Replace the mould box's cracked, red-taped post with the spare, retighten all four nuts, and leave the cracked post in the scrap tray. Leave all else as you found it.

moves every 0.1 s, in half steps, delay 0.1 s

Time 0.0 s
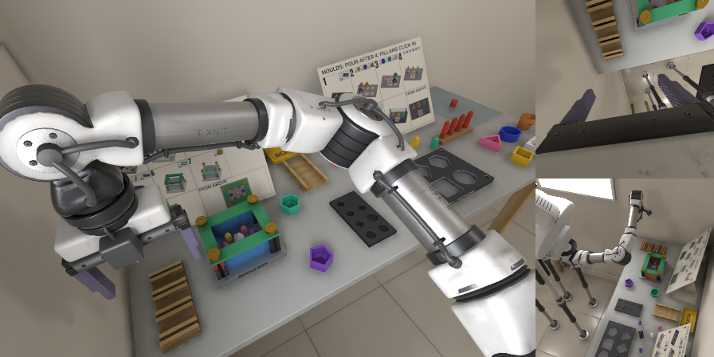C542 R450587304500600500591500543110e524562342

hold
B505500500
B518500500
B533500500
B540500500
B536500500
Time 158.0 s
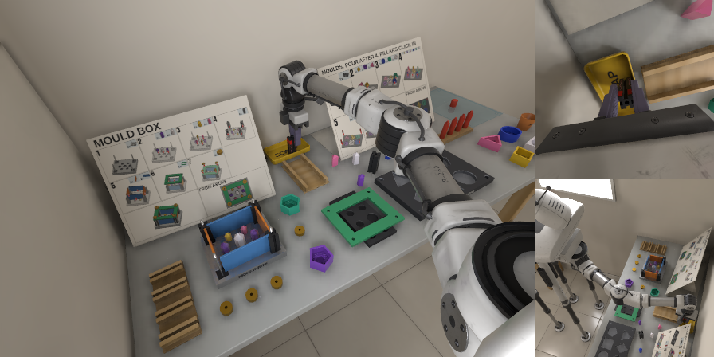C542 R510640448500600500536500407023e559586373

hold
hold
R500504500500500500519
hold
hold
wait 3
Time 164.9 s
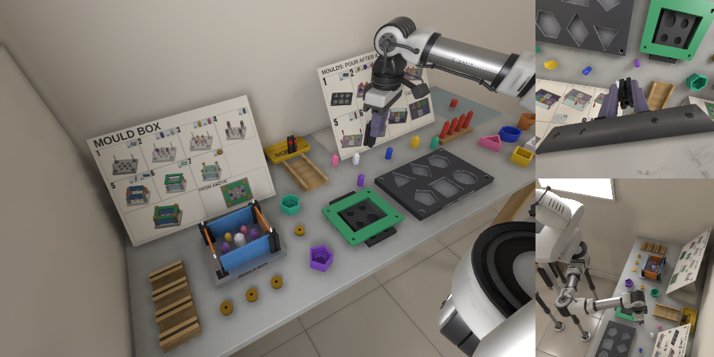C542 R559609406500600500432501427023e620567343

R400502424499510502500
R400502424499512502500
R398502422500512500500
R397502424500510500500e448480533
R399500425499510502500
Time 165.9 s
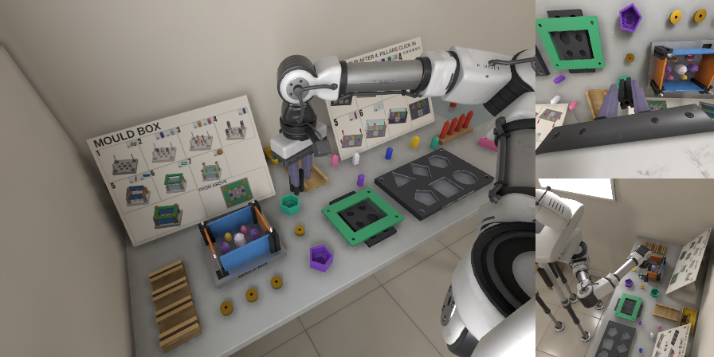C542 R504609366500600500418500442023e593558359

R399500425499512502500e392496530
R399500425499512502500e385506526
R400500424500510500500e380508520
R401500425500510500500e384494505
R410500434500510503500e394492495
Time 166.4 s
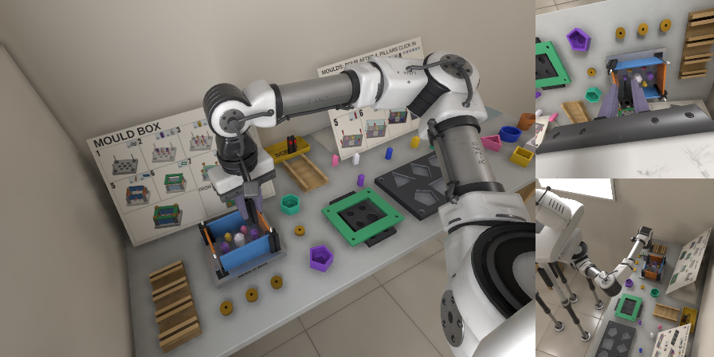C542 R477609345501600500413500451023e563560367

R425500443500508503500e407514498
R447500461500506500500e429522500
R467500477500504500500
R486500489
hold
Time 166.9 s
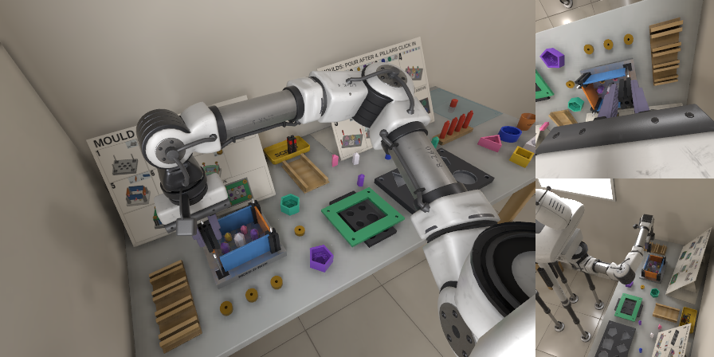C542 R459610332501600500410501457023e541561366

R500500500
hold
hold
R500500500
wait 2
R500510500
R500520500
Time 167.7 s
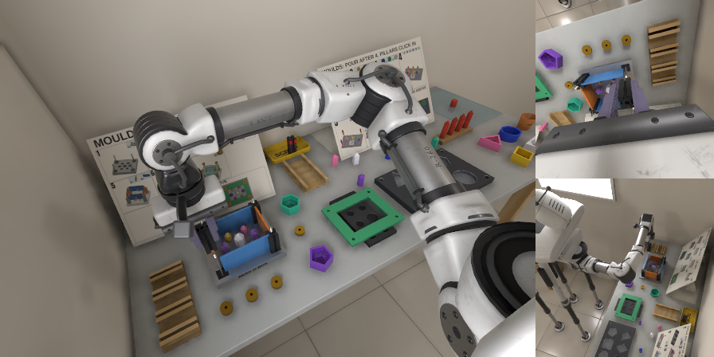C542 R458610332500600500410500457023e540561366

R500526500
R500526500
R500524500500502500500
R500520500
R500510500
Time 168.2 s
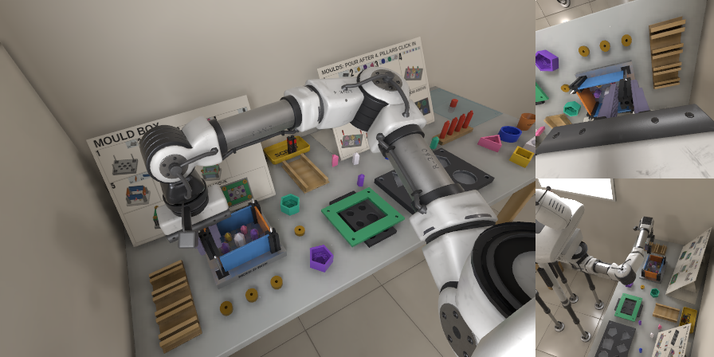C542 R458616332500600500409500458023e540563367

hold
R500500500
hold
R500502500
R500510500
R500518500
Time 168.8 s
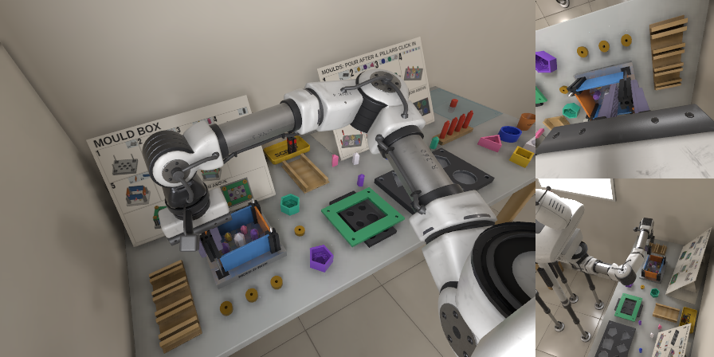C542 R458618332500600500409500458023e540564367

R500524500
R500522500
R500514500
hold
hold
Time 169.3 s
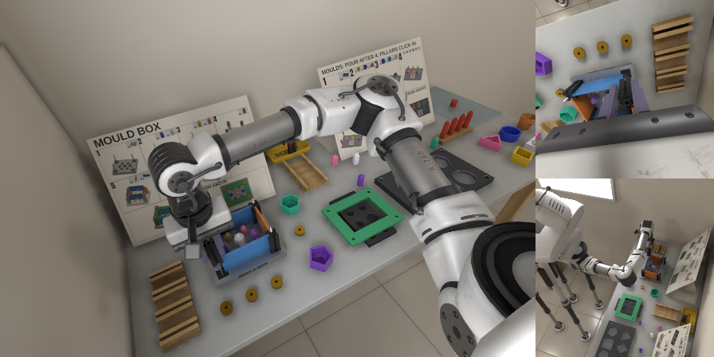C542 R458623332500600500409500458023e540566368

hold
R500512500
R500526500
R500542500
R500552500
R500548500
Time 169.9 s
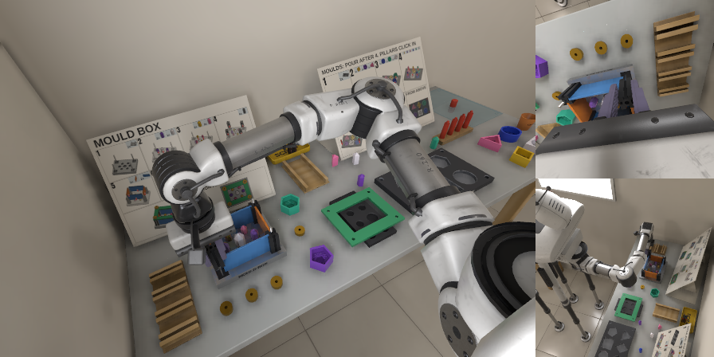C542 R458628332500600500409500458023e540568368

R500536500
R500526500
R500520500
R499512502
R499504502
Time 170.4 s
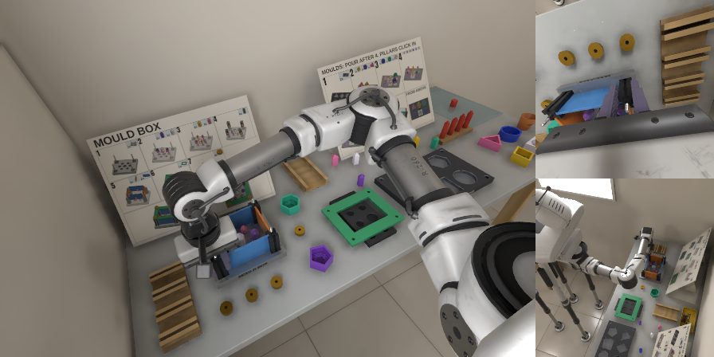C542 R458637332500600500409500458023e539573369

hold
hold
R500504500500500500515
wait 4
R500500500
R500492500
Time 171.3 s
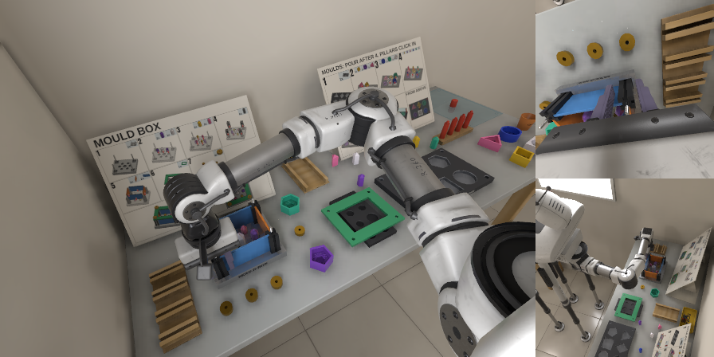C542 R458638332501600500409500458038e539573369

R500480500
R500458500
R500430500e507472495
R506416502500498500500e511468493
R515420504500494500500e519470495
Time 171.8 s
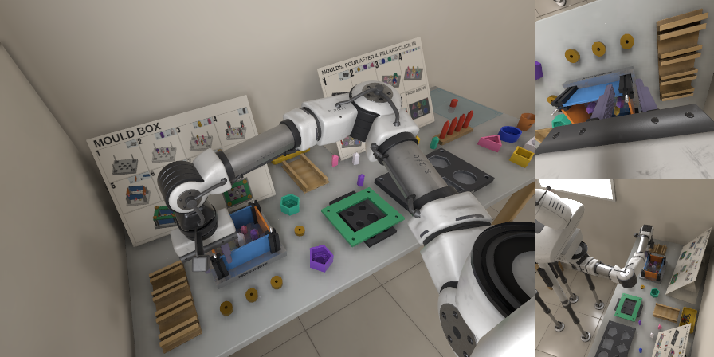C542 R458629332500600500409500458038e540569369

R537440511500484500512
R566466519500474500500
R592488529500464500500
R611498534498458499500
R620500536498454499500e624542504
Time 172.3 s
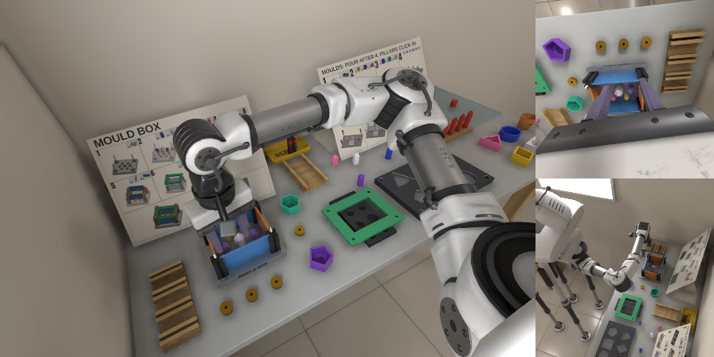C542 R472616336499600500419500442050e555566369

R621500537501452498500e631528489
R621502537501452498500e638510471
R622502535500452497500e640502455
R622502535498452499500e638508441
R623500538498452499500e636500424
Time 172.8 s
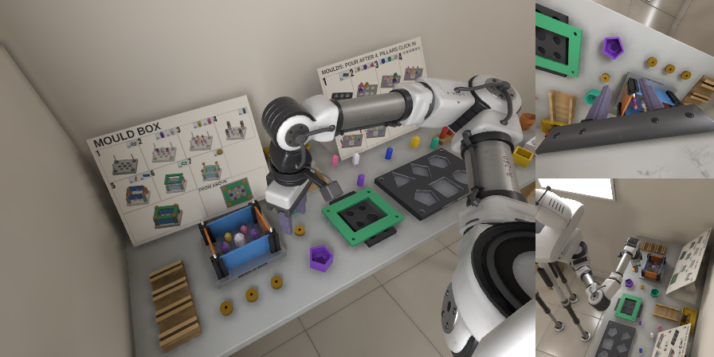C542 R504615345500600500451500413050e591571364

R621500537501452498500e630492409
R622500535501452498500e618502402
R618506534498452499500e602508400
R611514534498452499500e588506398
R590532528501452498500e566514417
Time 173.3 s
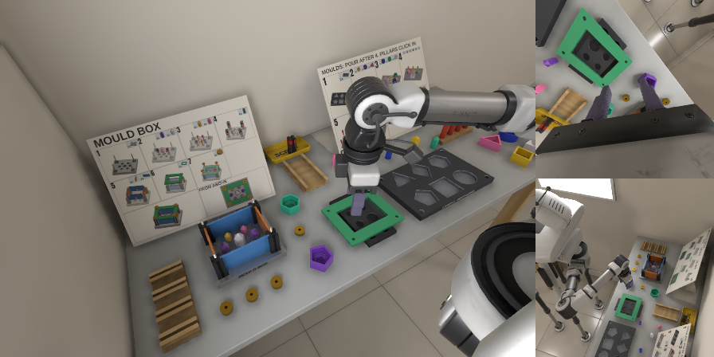C542 R537616354499600500494500400050e624573340

R564558520501452498500e544542448
R537578511500456497500
R513584506498462499500
R502570501500472500500
R500550500500482500500
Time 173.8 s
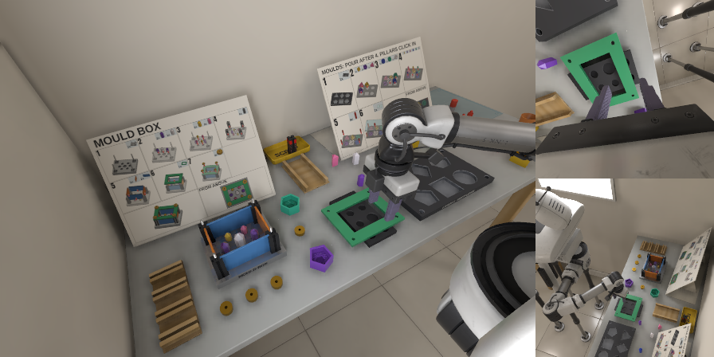C542 R552632359500600499534500406050e635584328

R500528500501490498500
R500510500
hold
hold
R500500500
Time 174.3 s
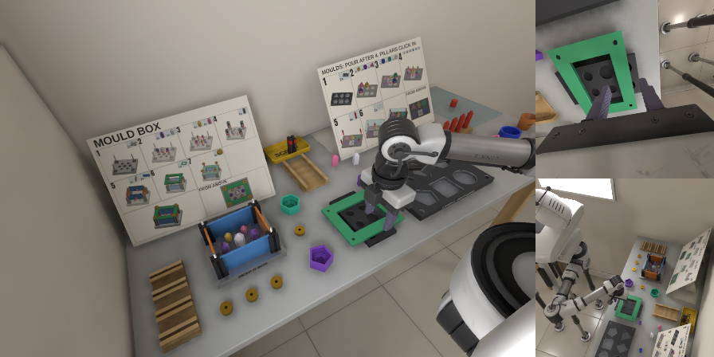C542 R552639359500600500543500410050e635588328

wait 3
R500508500
R500520500
R499532502
R499536502
R500532500
R500524500500500500460
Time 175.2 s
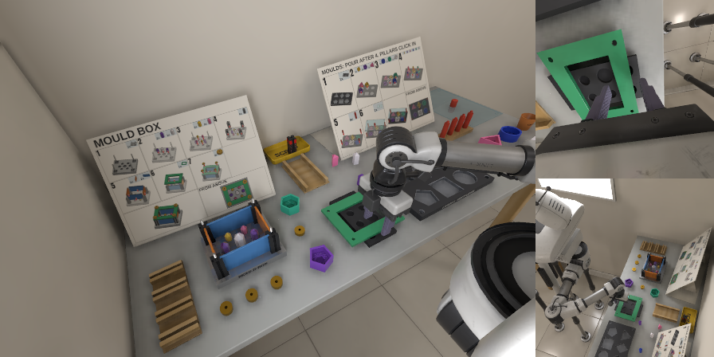C542 R552645359500600500543500410050e635591328

R500512500500500500460
R500504500500500500460
hold
R500500500500500500460
R500500500500500500471
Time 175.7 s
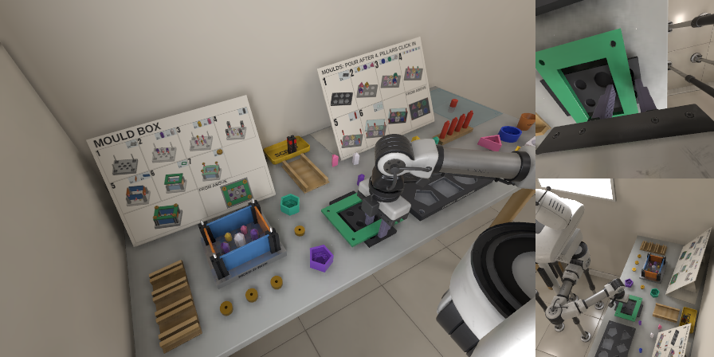C542 R552648359501600500543500410028e635592328

hold
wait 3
R500488500
R500472500
R500448500
R500424500
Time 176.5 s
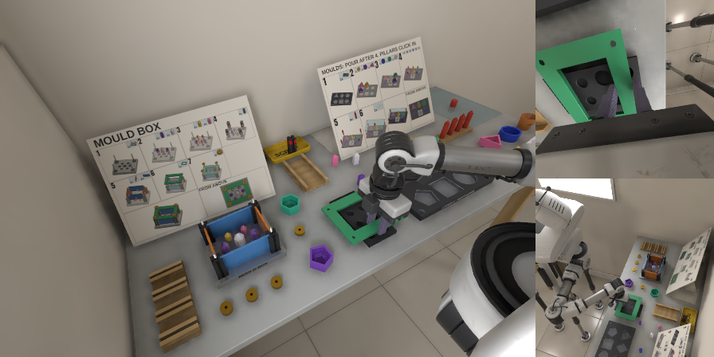C542 R552645359501600500543500410027e635591328

R498406499
R494400498
R478416495
R456442491
R427472486
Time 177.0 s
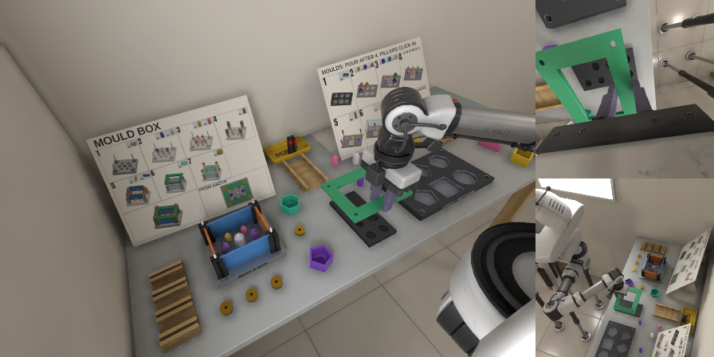C542 R550622358501600500543500410027e633578330

R404490480
R389500476
R385502475500500503500
R383502474
R383502474
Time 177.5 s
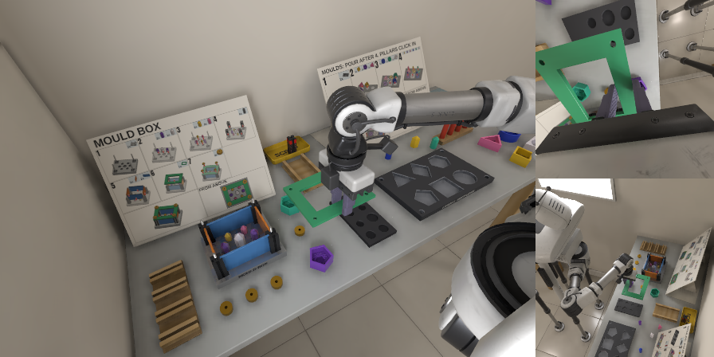C542 R524619353501600500543499410027e613568349

R380502474
R380502474
R382502476
R386502476e376494532
R398502478e387522530
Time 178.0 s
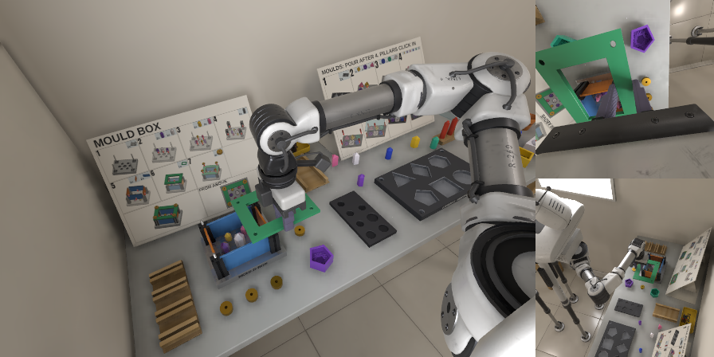C542 R493620346501600499543499410027e580560364

R415502482e406532523
R440502489e436518510
R462500493
R482500496502500501500
hold
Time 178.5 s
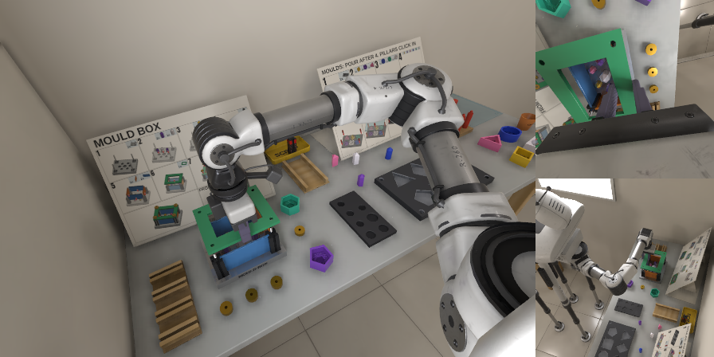C542 R473620342501600499543499410027e558564369

hold
hold
hold
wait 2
R502510501
R502520501
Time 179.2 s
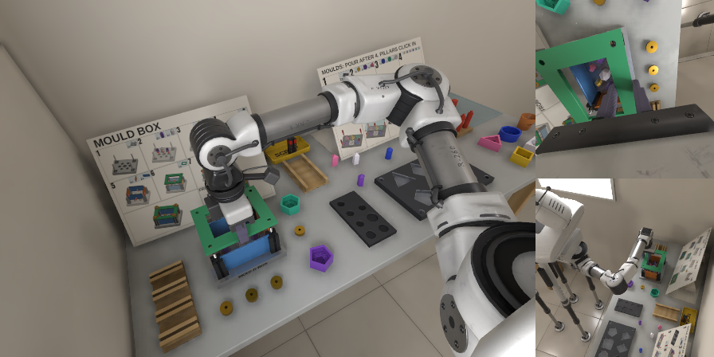C542 R472620342500600500543500410027e558564369

R502526501
R502526501
R500522500
R500518500
R500510500
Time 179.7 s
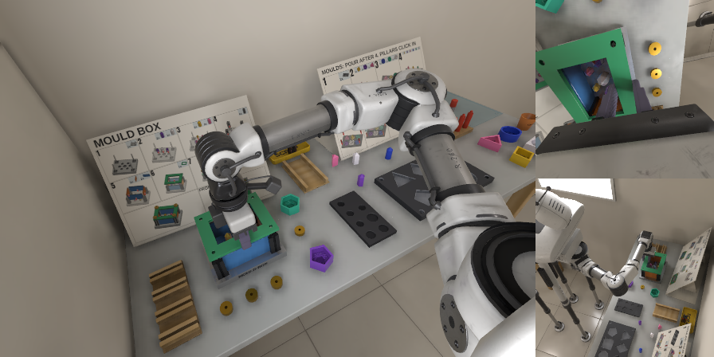C542 R472627342500600500543500410027e558567370

hold
hold
R500502500
R500506500
R499506502
R499504502
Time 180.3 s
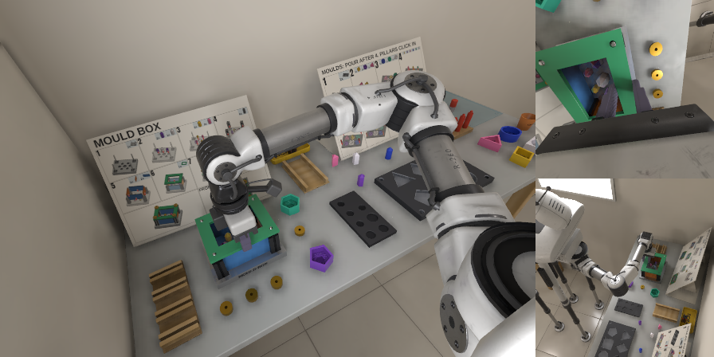C542 R472629342500600500543500410027e558568370

R500504500
R502504497
R500504497
R497504500
R500500503
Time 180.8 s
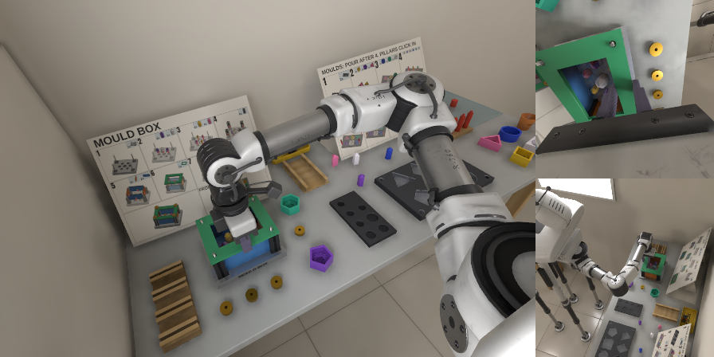C542 R472630342500600500543500409027e557568370

R503500502
R502502501
R500504500
R500506500
R500508500
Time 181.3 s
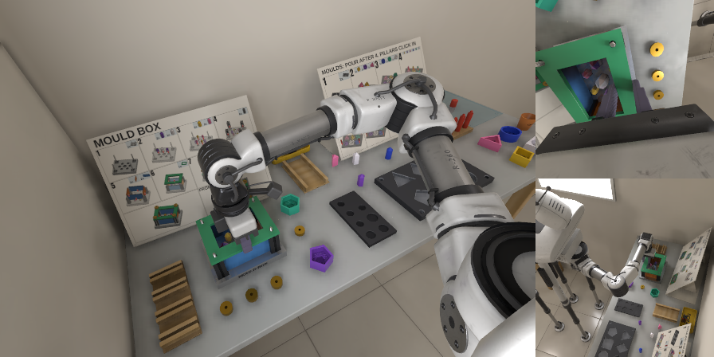C542 R472630342500600500543500410027e558568370

R500506500
hold
hold
R500504500500502500518
hold
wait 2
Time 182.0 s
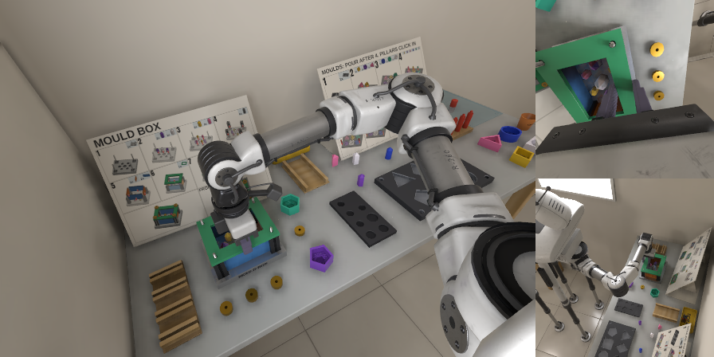C542 R472631342500600500542500409028e557569370

hold
hold
R500492500500498500500
R500482500500496500500
R500464500500492500500
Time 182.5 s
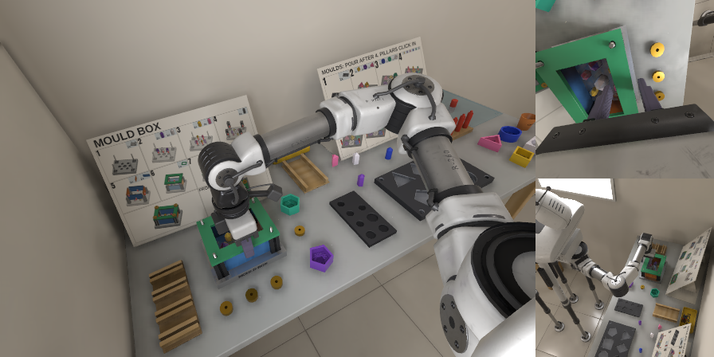C542 R472631342501600500542500409045e557569370

R498446496500486500500
R492442481500482500500
R482456458500482500500
R471472434500482500500
R461484411500478500500
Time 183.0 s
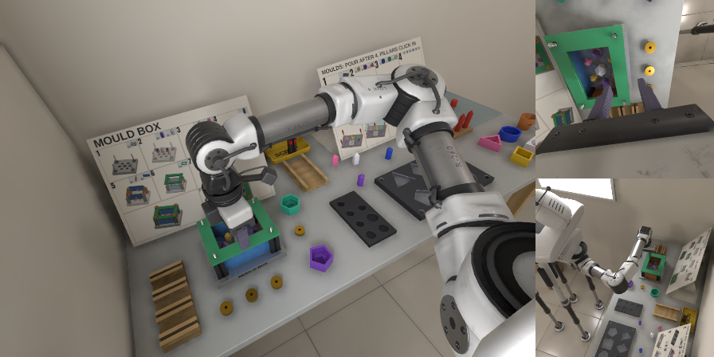C542 R471619338500600500553500415045e555564369

R459502407500476500500
R466524420500476500500
R478554444500476500500
R486580469499476502500
R493592487499478502500
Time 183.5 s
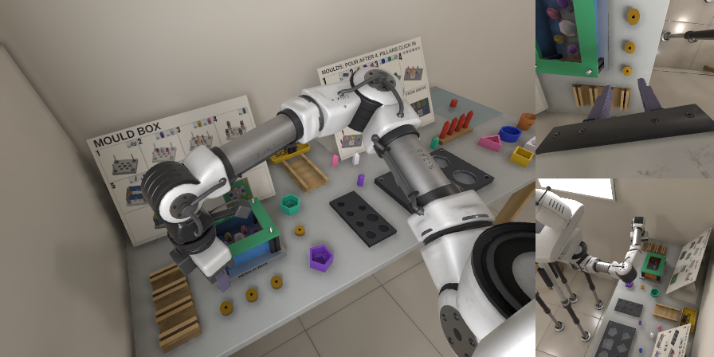C542 R461623317500600501570500429045e536563366

R498590496500480500500
R500572500500486500500
R502548501500492500500
R500526500499494502500
hold
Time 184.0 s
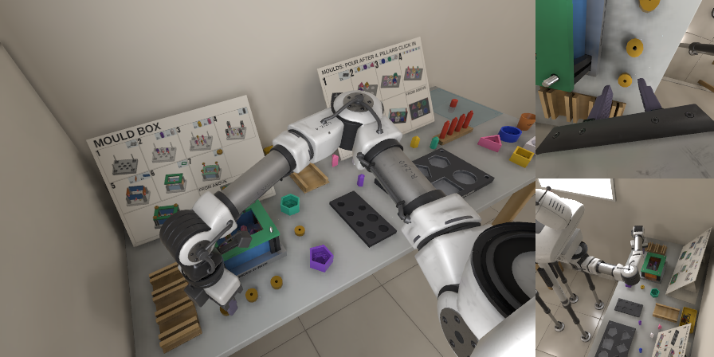C542 R461643316500600500580500441045e532574368

R500502500500500500500
hold
hold
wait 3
R502506501
R502512501
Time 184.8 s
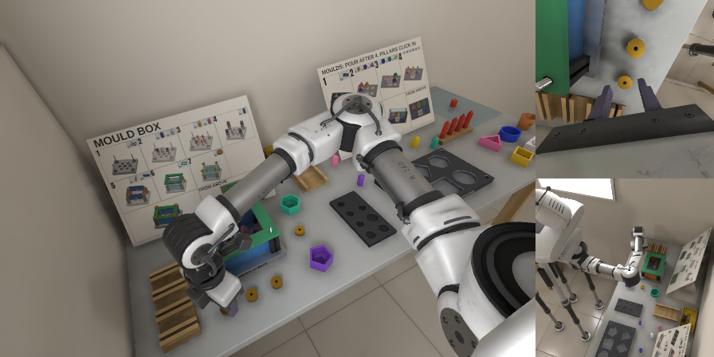C542 R461645315500600500581500441045e532574368

R502520501
R500524500
R500522500
R500516500500500500460
R500510500500500500460
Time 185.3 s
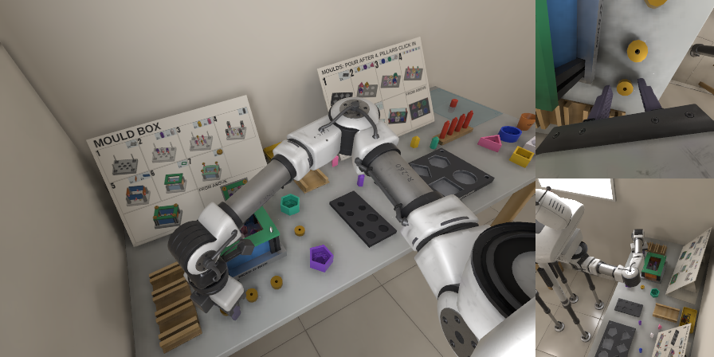C542 R461650316500600500581500441045e532577368

R500504500500500500460
hold
hold
R500498500500500500467
hold
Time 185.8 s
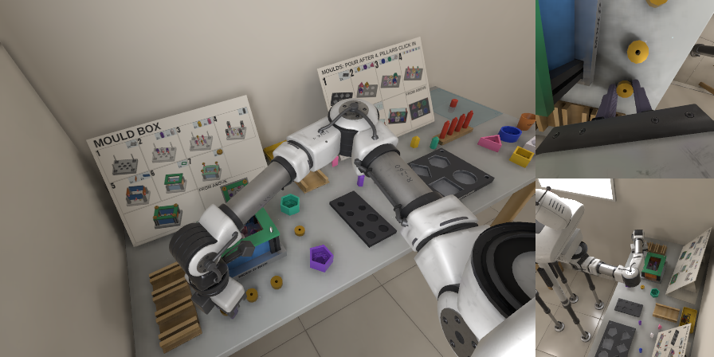C542 R461651316500600500581500441027e532577368

hold
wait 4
R500490500
R500478500
R500474500500494500500
R500474500500484500500
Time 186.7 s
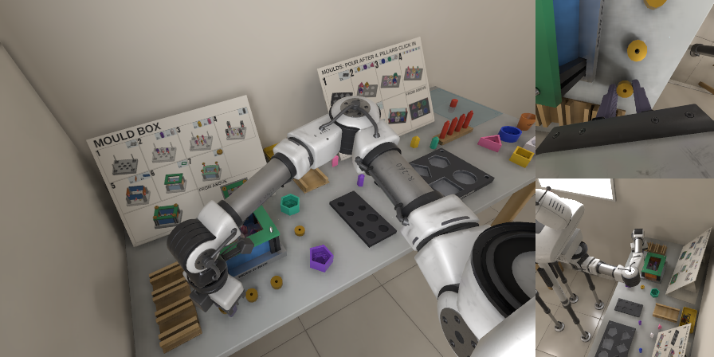C542 R461648316500600500581500442027e532576368

R500462500500466500500
R500446500500444500500
R500426500500420500500
R499412502500404500500e504488498
R499408504501396498500
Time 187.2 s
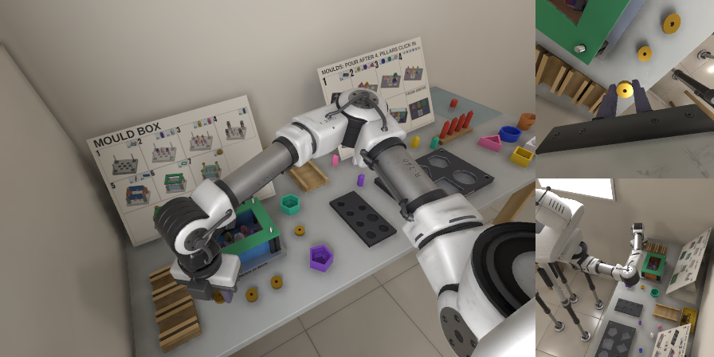C542 R461633316499600500599501489027e534572368

R499414512501392498500
R495426526501390498500
R491442541500390497500e507494501
R487460556498394499500e514490501
R486474566500400500500e515500504
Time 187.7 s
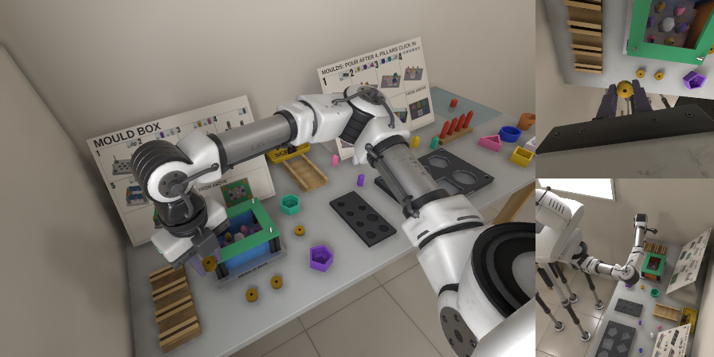C542 R459613323500600500563500578027e535570368

R487494561502412501500e516494502
R490510548500424500500e513498503
R495518529500444500500e508508503
R497520513502464501500e502516504
R499514504502482501500
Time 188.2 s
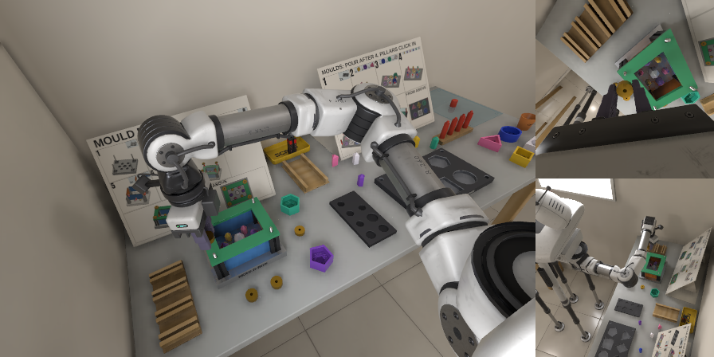C542 R457614335500600499500501600027e538571369

hold
hold
hold
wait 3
R498512499
R500524497
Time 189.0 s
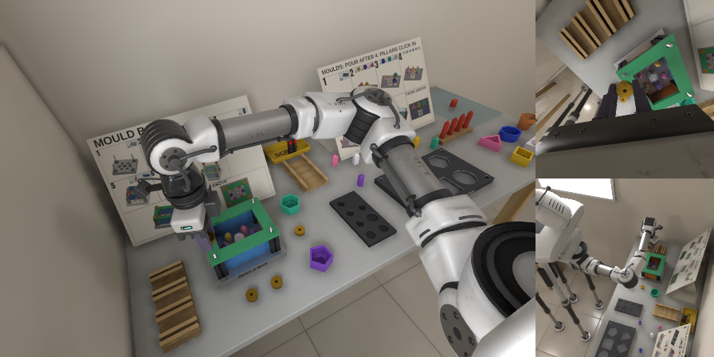C542 R457615335500600500495500600027e539572369

R500536497500502500500
R500544497
R498540499
R500530500
R500522500
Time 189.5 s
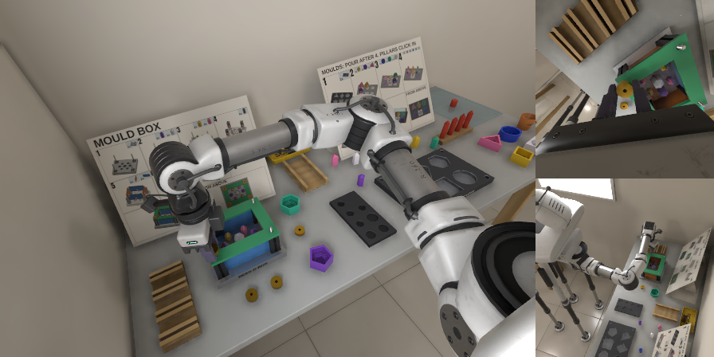C542 R457625335500600500496500600027e538577370

R500518500
R500510500
hold
hold
R501502498500550500500
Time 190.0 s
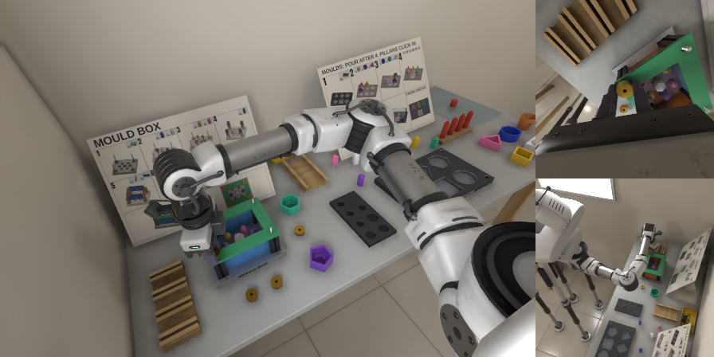C542 R457628335500600500496500600027e539578370

R501502498500600500500
R501502498500620500500
R501502498500622500500
R501502498500622500500
R500502497500622500500
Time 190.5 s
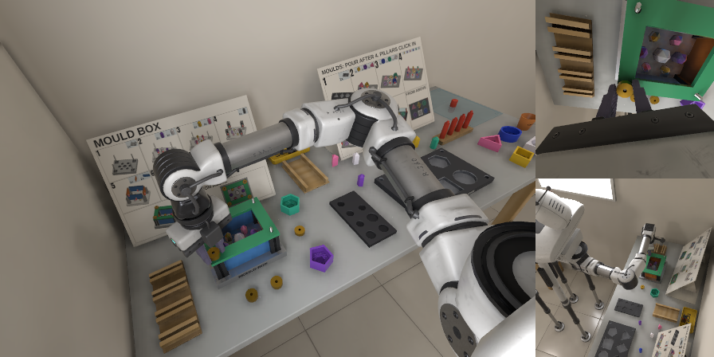C542 R457628335500600500577500564027e539574370

R500502497500622500500
R500502497500622500500
R500502497499622502500
R500500497499620502500
R500500497500620500500
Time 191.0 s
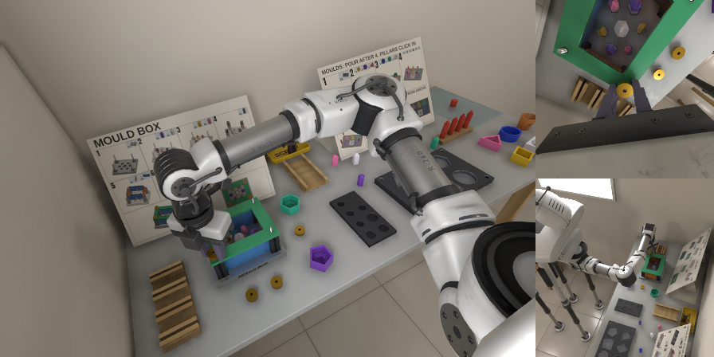C542 R457628335500600500591500459027e540566368

R498500496500622500500e498498499
R497500498500622500500
R497500498499620502500e499504502
R497500498502620501500e500506503
R498500499500622500500e500500500
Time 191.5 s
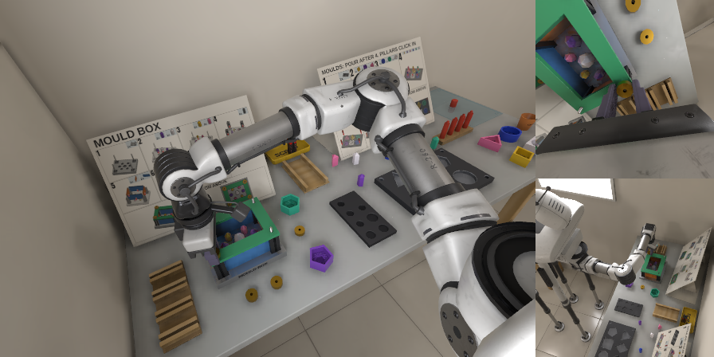C542 R457628335500600500502500400027e540563367

R498500499500622503500e499506502
R498500499502620501500
R498500499500620500500e497504500
R497500500500622500500e499506502
R497498500500622500500e498498499
